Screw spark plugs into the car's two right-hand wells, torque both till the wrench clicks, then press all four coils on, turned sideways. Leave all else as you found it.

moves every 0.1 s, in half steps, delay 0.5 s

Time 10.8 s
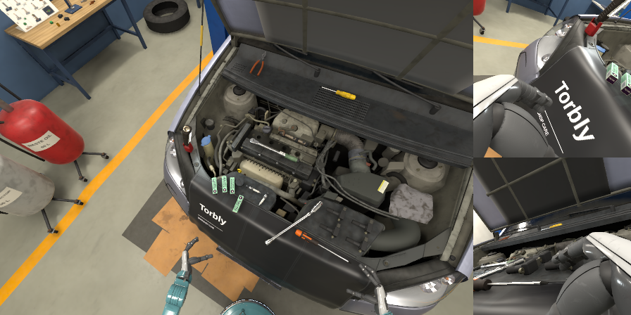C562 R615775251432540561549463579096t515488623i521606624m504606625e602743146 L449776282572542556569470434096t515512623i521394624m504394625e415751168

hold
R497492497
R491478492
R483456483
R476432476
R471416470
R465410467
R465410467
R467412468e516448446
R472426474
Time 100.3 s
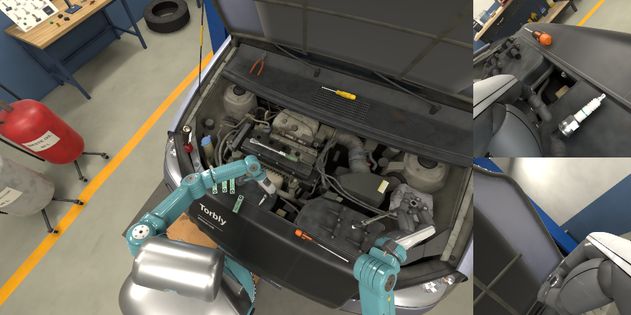C562 R610647298514500599599499486000t516544623i517552624m507545562e585702207 L528779348500600499420501560015t517475606i517432608m506457574e444731342

hold
L499502498
hold
L500502500
L500502500
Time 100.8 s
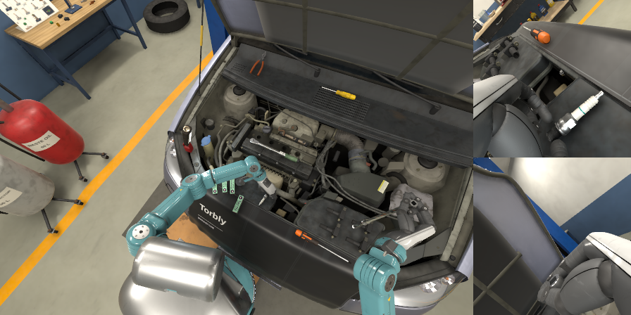C562 R610647298514500599599499486000t516544623i517552624m507545562e585702207 L528780348500600499420501560015t517475606i517432608m506457574e444731341

L500502500
hold
hold
hold
hold
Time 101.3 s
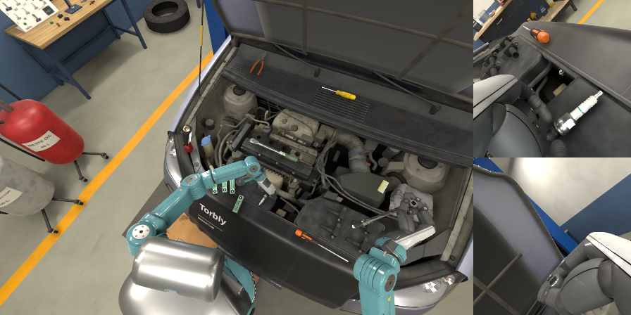C562 R610647298514500599599499486000t516544623i517552624m507545562e585702207 L528780348500600499420501560015t517475606i517432608m506457574e444732341

hold
hold
Lt500495500i500506499
hold
hold
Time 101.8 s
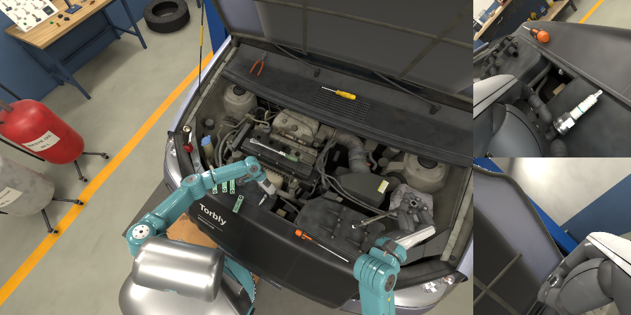C562 R610647298514500599599499486000t516544623i517552624m507545562e585702207 L528780348500600499420501560015t517475606i517432608m506457574e444732341

Li501505500
Lt500498500
Lt500498500i500505500
Lt500497500i500505500
Lt500496500i500505500
Li501505500
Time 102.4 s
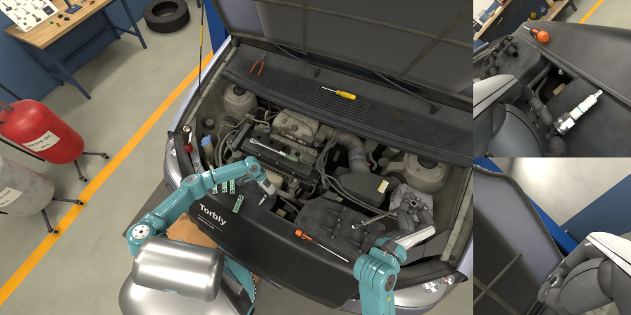C562 R610647298514500599599499486000t516544623i517552624m507545562e585702207 L528780348500600499420501560009t517471606i518437607m506457574e444732341

Lt501499499i501502499
L500502500t501497497i501504497m500500498
L500504500t501494496i501506496m500500497
Lt501493496i501507496m500500497
Li501507496m500500497
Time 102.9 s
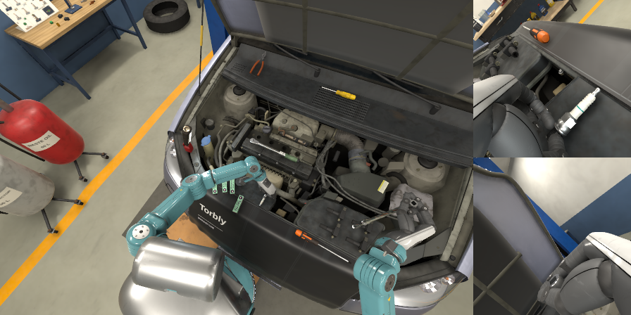C562 R610647298514500599599499486000t516544623i517552624m507545562e585702207 L528780348500600499420501560002t517467607i518443608m506457574e444732341

Lm500500497
Lm500500497
hold
Lm500500497
hold
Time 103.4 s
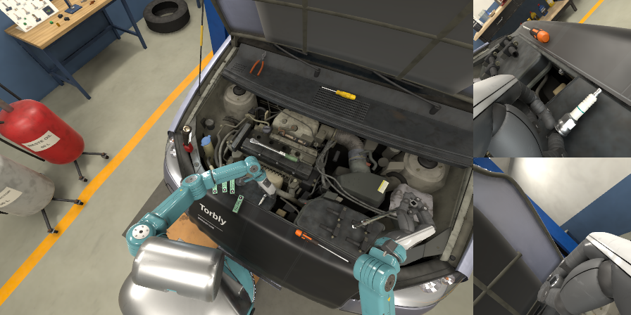C562 R610647298514500599599499486000t516544623i517552624m507545562e585702207 L528780348500600500420501560002t517467607i519443608m507457571e444732341

Lm500500497
hold
Re501508507
Re501522526 Lm500499498
Re501536544
Re499542557
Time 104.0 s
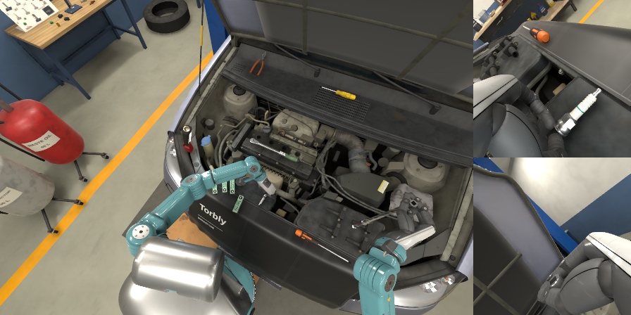C562 R610647298514500599599499486000t516544623i517552624m507545562e585702207 L528780348500600500420501560002t517467607i518443608m507457566e444732341

Re496544562
Re491540569
Re485538574
Re481534578
R500498500e476528579
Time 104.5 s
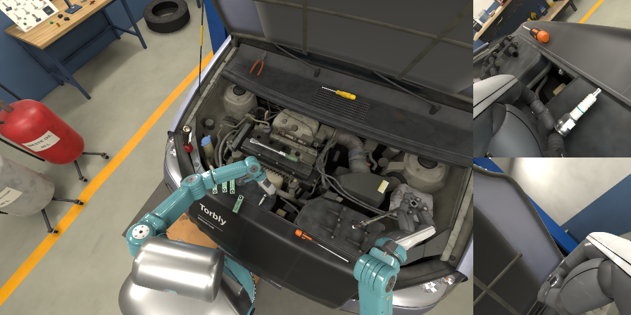C562 R610647298513500599599499487000t516544623i517552624m507545562e585706211 L528780348500600500420501560002t517467607i518443608m507456563e444732341

Re475522572
hold
R498498501500500500500
hold
R500500500
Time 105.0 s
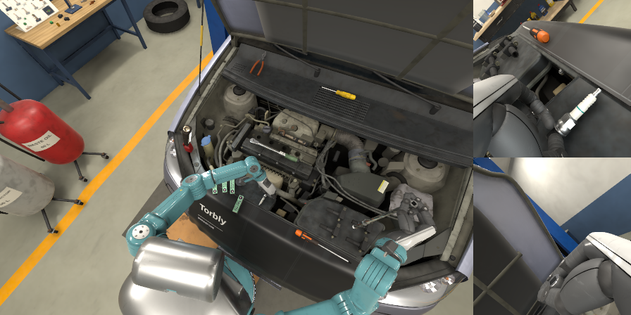C562 R610647298513500599599499487000t516544623i517552624m507545562e582717230 L528780348500600500420501560002t517467607i518443608m507456563e444732341

hold
Lt502493496i502508495m500499500
hold
hold
hold
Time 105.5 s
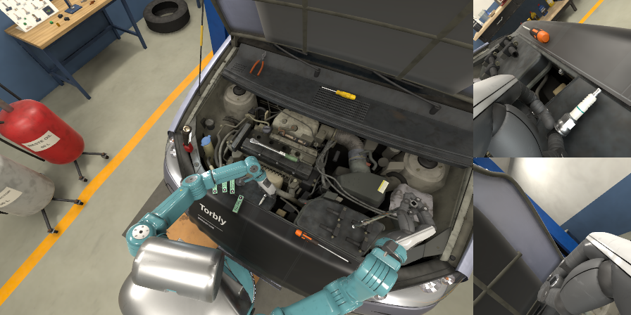C562 R610647298513500599599499487000t516544623i517552624m507545562e579720239 L528780348500600499420501560002t517467607i518443608m507456563e444732341

R503500495500502500500 L497498500
R508500485500504500500 L497492500
R514502474500508500500 L500480500
R518504466500512500500 L502470499t501491495i501509495
R522508462500512500500 L502464499
R523508459500512500500 L502462499497498500500
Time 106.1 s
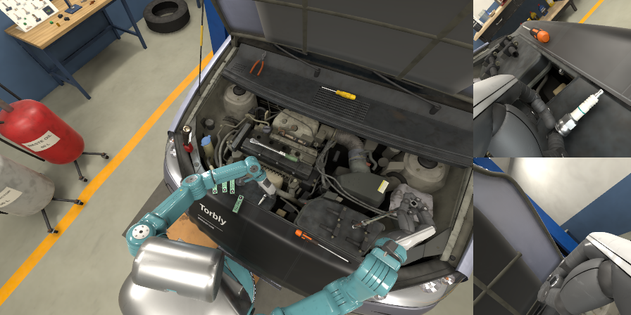C562 R610648298513500599599499487000t516544623i517552624m507545562e579720239 L528780348500600500420501560002t517467607i519443608m507455563e444732341

R524506458498514501500 L509458492492492499500t500496499i500504500
R525506459498514501500 L518454487486486499500t499502503i499498504m500502512
R514502474500510500500 L516468488489488499500t499499503i499499503
R505500490 Lt500497502
Lt500495500
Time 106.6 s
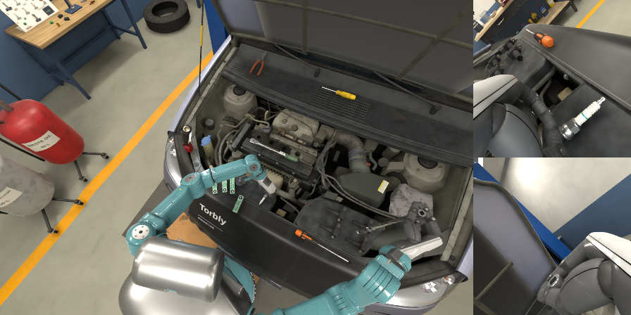C562 R615649291521500598598500479000t516544623i517552624m507545562e580721235 L528775348500600500420501560000t518461604i520450604m507455563e444730342

L498500501t500498498i500503498m500499500
Lt501498498m500500498
Lt501499498m500500497
L500500500m500500497
Lt500498499i500502499m500500497
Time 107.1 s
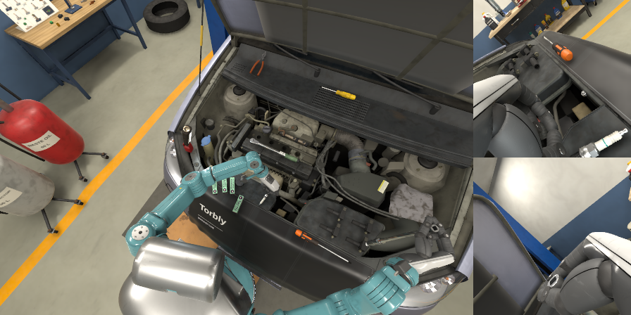C562 R620650283530500595595500470000t516544623i517552624m507545562e581722231 L531767345501600492416505554000t517461607i519448608m507457574e445727343

Lm500500497
hold
hold
Lt500498499
hold
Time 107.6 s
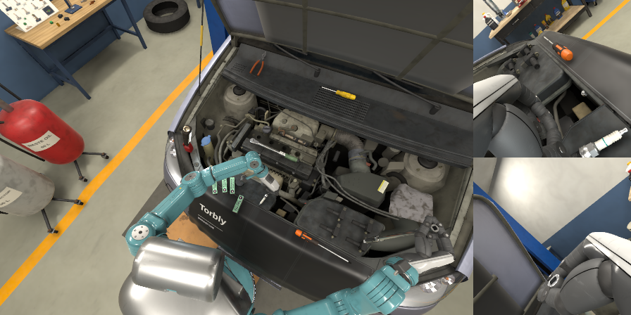C562 R620650284530500595595500470000t516544623i517552624m507545562e581722231 L531767345501600492416505554000t518460606i519449607m507457572e445727343

hold
hold
hold
Lt500499499
hold
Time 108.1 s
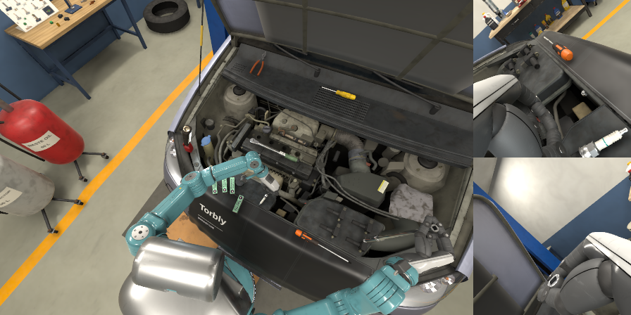C562 R620650284530500595595500470000t516544623i517552624m507545562e581722231 L531767345501600492416505554000t518460606i519449607m507457569e445727343

hold
hold
hold
hold
hold
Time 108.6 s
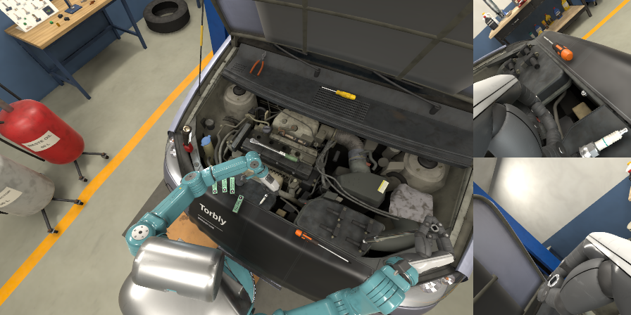C562 R620650284530500595595500470000t516544623i517552624m507545562e581722231 L531767345501600492416505554000t517461606i519449607m507457569e445727343

hold
hold
hold
hold
hold
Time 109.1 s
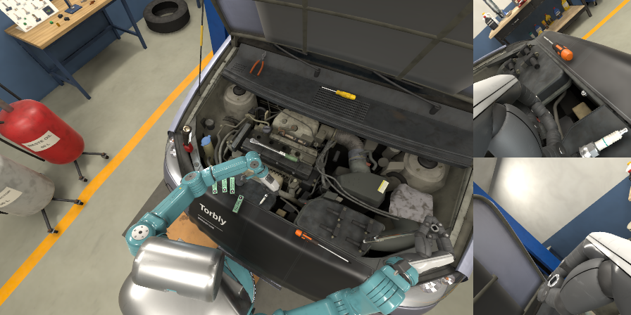C562 R620650284530500595595500470000t516544623i517552624m507545562e581722231 L531767345501600492416505554000t517461606i519449607m507457569e445727343

hold
hold
hold
hold
hold
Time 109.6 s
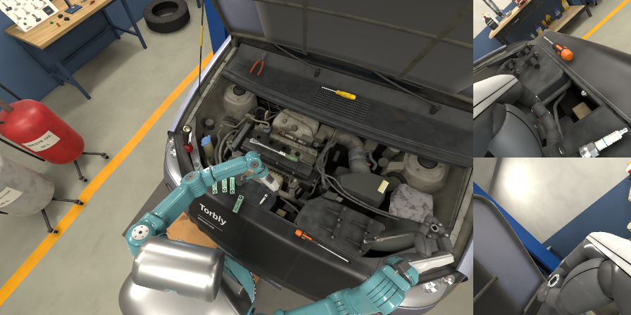C562 R620650284530500595595500470000t516544623i517552624m507545562e581722231 L531767345501600492416505554000t517461606i519449607m507457569e445727343

hold
L498502501500502500500i500501499
L497504503503504500500t500502500i500497500m499500501
L494506505506506500500t500508502i499488501m499500502
L492506507506508500500t500513501i498483501m500501504
